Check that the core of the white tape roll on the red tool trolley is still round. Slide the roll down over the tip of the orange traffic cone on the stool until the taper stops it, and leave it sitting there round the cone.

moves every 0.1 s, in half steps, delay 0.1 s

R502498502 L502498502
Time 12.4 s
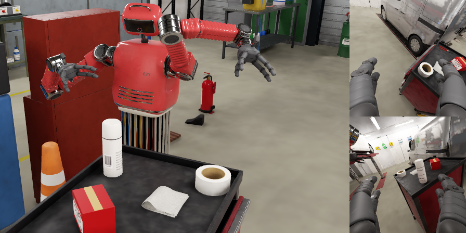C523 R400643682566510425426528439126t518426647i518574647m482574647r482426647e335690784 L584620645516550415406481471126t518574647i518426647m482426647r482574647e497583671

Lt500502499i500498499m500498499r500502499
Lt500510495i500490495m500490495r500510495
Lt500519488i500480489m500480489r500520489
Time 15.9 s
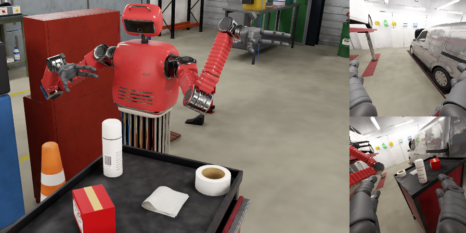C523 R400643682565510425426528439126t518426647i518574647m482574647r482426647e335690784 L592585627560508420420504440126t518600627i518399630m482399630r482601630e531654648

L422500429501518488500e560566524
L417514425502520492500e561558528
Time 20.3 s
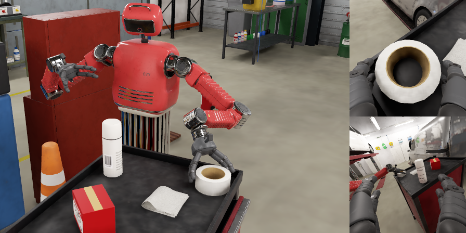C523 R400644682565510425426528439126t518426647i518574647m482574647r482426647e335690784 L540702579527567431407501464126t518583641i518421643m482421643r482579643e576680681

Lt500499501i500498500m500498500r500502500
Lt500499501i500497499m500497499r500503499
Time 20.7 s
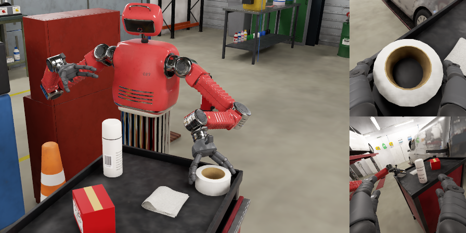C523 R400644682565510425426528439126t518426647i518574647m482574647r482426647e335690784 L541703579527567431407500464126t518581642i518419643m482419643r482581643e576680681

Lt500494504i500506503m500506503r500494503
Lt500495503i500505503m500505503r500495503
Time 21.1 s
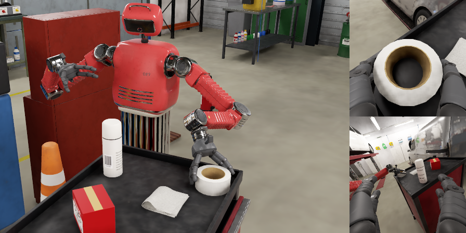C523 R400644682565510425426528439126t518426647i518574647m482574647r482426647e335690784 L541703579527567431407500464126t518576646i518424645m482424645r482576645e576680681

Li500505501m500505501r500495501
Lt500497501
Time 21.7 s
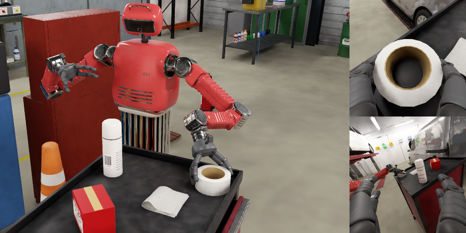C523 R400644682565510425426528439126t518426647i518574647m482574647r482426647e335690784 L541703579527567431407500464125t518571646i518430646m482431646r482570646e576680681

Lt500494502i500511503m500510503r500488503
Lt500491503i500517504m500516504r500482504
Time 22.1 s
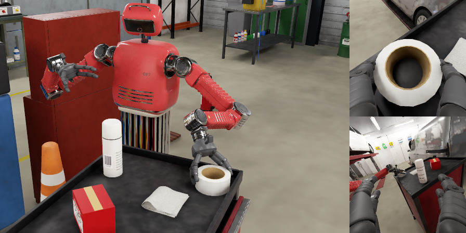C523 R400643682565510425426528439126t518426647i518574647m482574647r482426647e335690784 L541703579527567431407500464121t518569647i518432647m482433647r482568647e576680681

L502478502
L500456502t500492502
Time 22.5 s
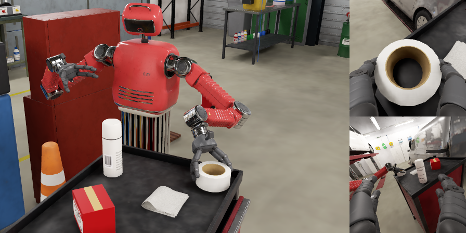C523 R400644682565510425426528439126t518426647i518574647m482574647r482426647e335690784 L540694579527567431407500464119t518568648i518433647m482433647r482568647e576678680

L469416528500508500500
L447426545500518500500
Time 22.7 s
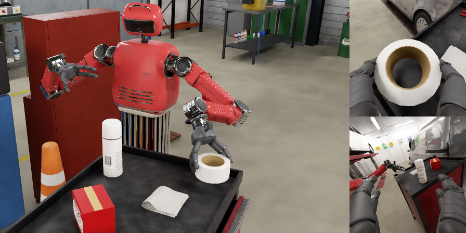C523 R400644682565510425426528439126t518426647i518574647m482574647r482426647e335690784 L537685582525567430406500466119t518568648i518433647m482433647r482568647e576675678

L429456558500528500500
L417482565500534500500e510498510
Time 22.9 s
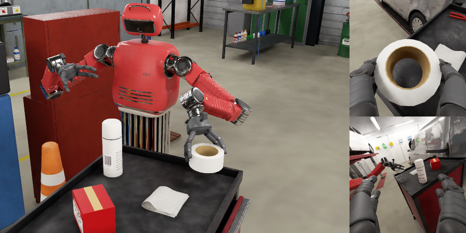C523 R400644682565510425426528439126t518426647i518574647m482574647r482426647e335690784 L529680588518567428403500476119t518568648i518433647m482433647r482568647e577674678

L414498569500536500500e509502512
L413500568500538500500e506506510
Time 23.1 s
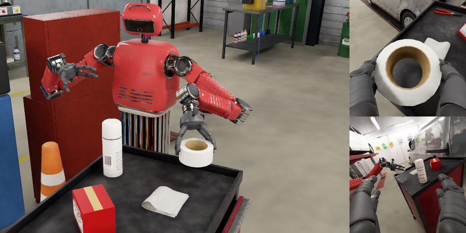C523 R400643682566510425426528439126t518426647i518574647m482574647r482426647e336689784 L520680595508567426401501489119t518568648i518433647m482433647r482568647e578674679

L411502564500538502500e499510504
L410502563500538502500e494514501
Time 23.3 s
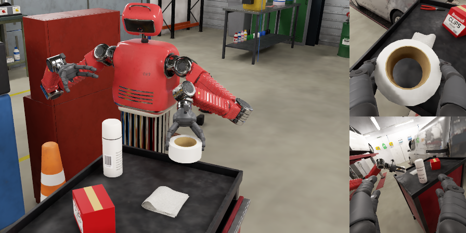C523 R400644682566510425426528439126t518426647i518574647m482574647r482426647e335690784 L510680602498567426400500503119t518568648i518433647m482433647r482568647e578675679

L410502563500538500500e485516494
L410500561500538500500e478518489
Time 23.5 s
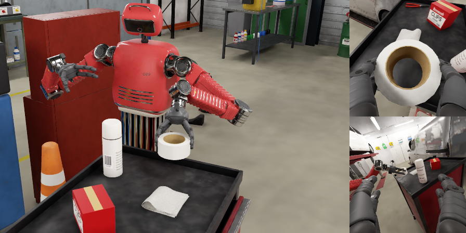C523 R400643682566510425426528439126t518426647i518574647m482574647r482426647e335690784 L499681609487567427402501518119t518568648i518433647m482433647r482568647e576677679

L408500559500538500500e471522485
L407500555502538500500e463524481
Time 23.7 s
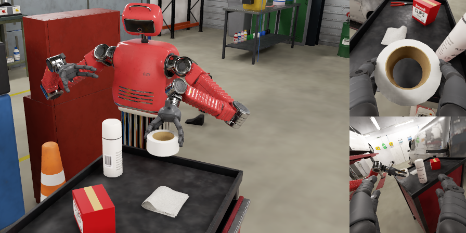C523 R400644682565510425426528439126t518426647i518574647m482574647r482426647e335690784 L489681615477567429405501531119t518568648i518433647m482433647r482568647e573679677

L405500554502538500500e458522478
L404500554500538502500
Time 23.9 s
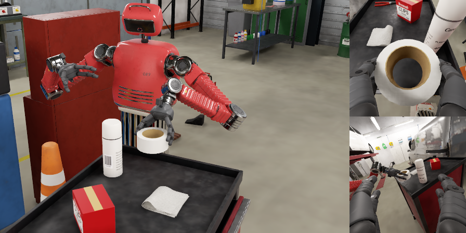C523 R400643682565510425426528439126t518426647i518574647m482574647r482426647e335690784 L478682621467567434411501545119t518568648i518433647m482433647r482568647e568682674

L405500548500538502500
L403500546500538500500
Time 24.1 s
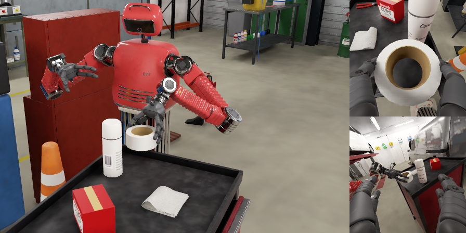C523 R400644682565510425426528439126t518426647i518574647m482574647r482426647e335690784 L467682626458567439418500557119t518568648i518433647m482433647r482568647e562685672

L402498543500536500500
L400500541500538502500
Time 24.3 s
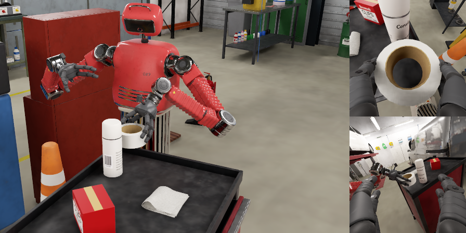C523 R400644682565510425426528439126t518426647i518574647m482574647r482426647e335690784 L456682631450567445426501568119t518568648i518433647m482433647r482568647e554687669

L396500540500538502500
L397500536500538500500e430508476
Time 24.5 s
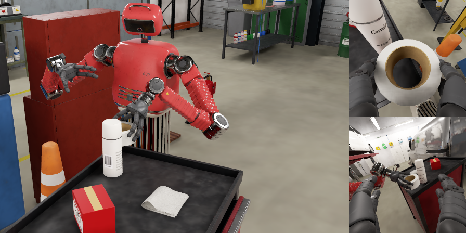C523 R399644682565510425426528439126t518426647i518574647m482574647r482426647e335690784 L445683635443567453437501577119t518568648i518433647m482433647r482568647e546690667

L396498532500538500500e427502477
L393498527502538500500e424502481
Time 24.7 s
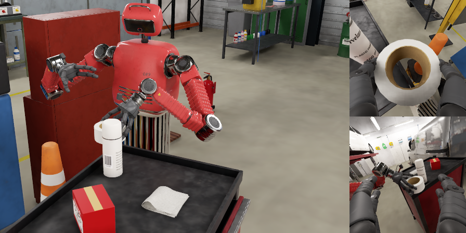C523 R400643682565510425426528439126t518426647i518574647m482574647r482426647e335690784 L433683639437567462449501586119t518568648i518433647m482433647r482568647e538690664

L395500521502538502500e424500484
L396500517500538502500
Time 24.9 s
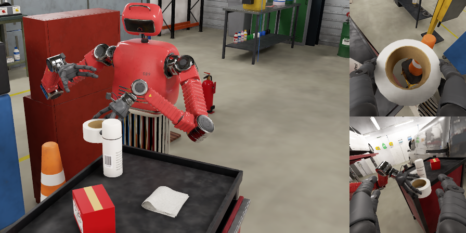C523 R399644682565510425426528439126t518426647i518574647m482574647r482426647e336689784 L421684642432567471461500592119t518568648i518433647m482433647r482568647e529690662

R502496502 L392498514500538502500
L393498512500536500500
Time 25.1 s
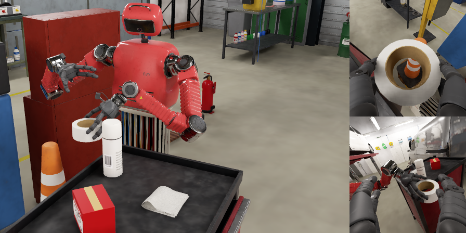C523 R400643682565510425426528439126t518426647i518574647m482574647r482426647e335689784 L409684643428567481475500597119t518568648i518433647m482433647r482568647e520689660

L390500507500536500500
L391500502500532502500
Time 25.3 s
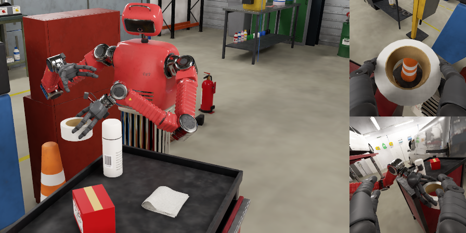C523 R399643682565510425426528439126t518426647i518574647m482574647r482426647e335689784 L397684645427567491489500599119t518568648i518433647m482433647r482568647e510687659

L391506500500520502500
L396512499
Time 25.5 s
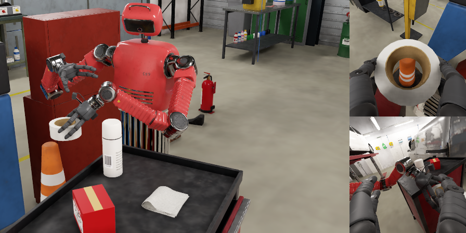C523 R399643682565510425426528439126t518426647i518574647m482574647r482426647e335689784 L385685645426567498498500600119t518568648i518433647m482433647r482568647e499684660

L418524498
L445530498
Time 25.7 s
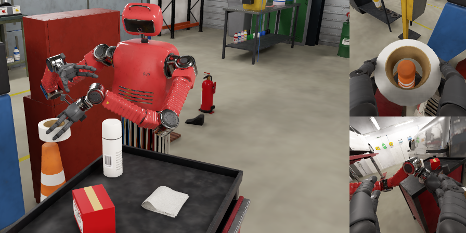C523 R399643682565510425426528439126t518426647i518574647m482574647r482426647e335689784 L375688645426567499498500600119t518568648i518433647m482433647r482568647e491683662

L476520497
L497504497
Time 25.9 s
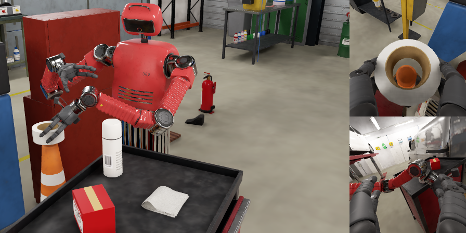C523 R399643682565510425426528439126t518426647i518574647m482574647r482426647e335689784 L371691644426567498498500600119t518568648i518433647m482433647r482568647e488683663

hold
L502498502
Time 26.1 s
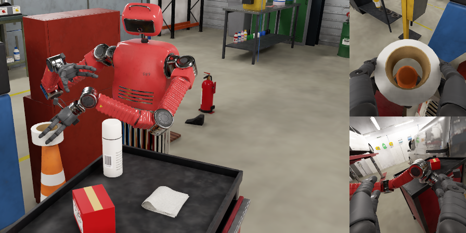C523 R400643682565510425426528439126t518426647i518574647m482574647r482426647e335689784 L372691644426567498498500600119t518568648i518433647m482433647r482568647e489683663

L502498502
L504502501t500494502i500512503m500511503r500486503
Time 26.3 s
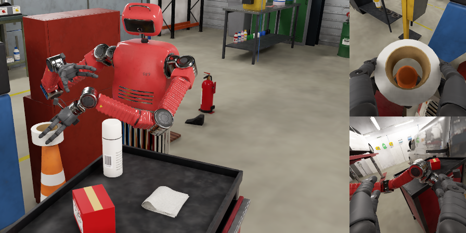C523 R399643682565510425426528439126t518426647i518574647m482574647r482426647e335689784 L371691644426567498497500600119t518568648i518433647m482433647r482568647e489683663

L506504499r500487503
L508506500t500495502i500511503m500510502r500488503
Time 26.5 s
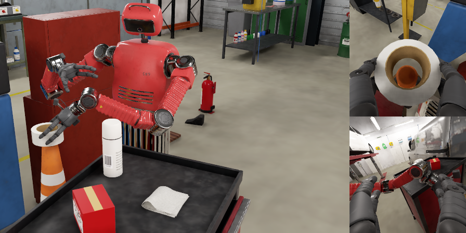C523 R399643682565510425426528439126t518426647i518574647m482574647r482426647e335689784 L372692644426567498497500600120t518568648i518433647m482433648r482567647e489684663

L508504500
L508506500m500510502
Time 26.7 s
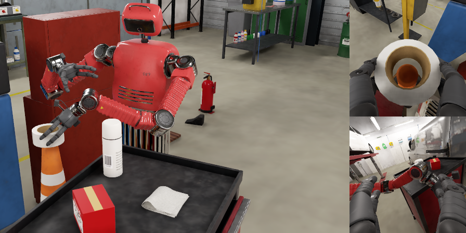C523 R399643682565510425426528439126t518426647i518574647m482574647r482426647e335689784 L373693643426567498497500600120t518569648i518433647m482433647r482568647e490685663

L506506499i500510502m500509502r500488503
L504506501
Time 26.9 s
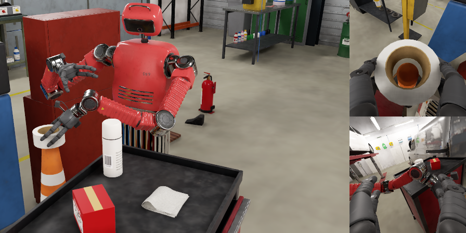C523 R399643682565510425426528439126t518426647i518574647m482574647r482426647e335689784 L373694643426567498497500600120t518569648i518432647m482433647r482568647e491685663

L502506502t500495501
L500508502
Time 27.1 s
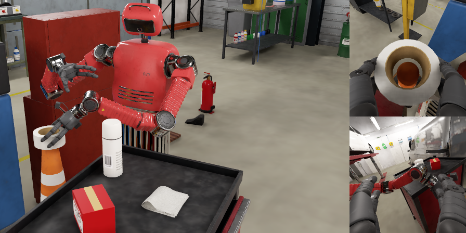C523 R399643682565510425426528439126t518426647i518574647m482574647r482426647e335689784 L373695643426567498497500600120t518569648i518432647m482433647r482568647e491686664

L502508502
L502508502
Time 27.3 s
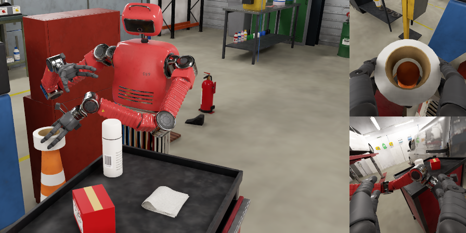C523 R399643682565510425426528439126t518426647i518574647m482574647r482426647e335689784 L373696643426567498497500600120t518569647i518432647m482433647r482568647e491686664

L502508502
L502506502
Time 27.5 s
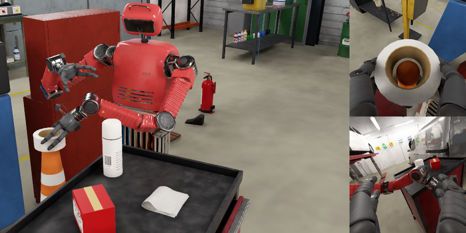C523 R399643682565510425426528439126t518426647i518574647m482574647r482426647e335689784 L373698643426567498497500600120t518569647i518432647m482433647r482568647e491687664

L502506502e505500497
L502508502
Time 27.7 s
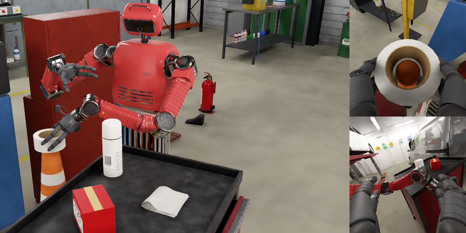C523 R399643682565510425426528439126t518426647i518574647m482574647r482426647e335690784 L373699643426567498497500600120t518569647i518432647m482433647r482568647e492687664

L502506500
L502508500
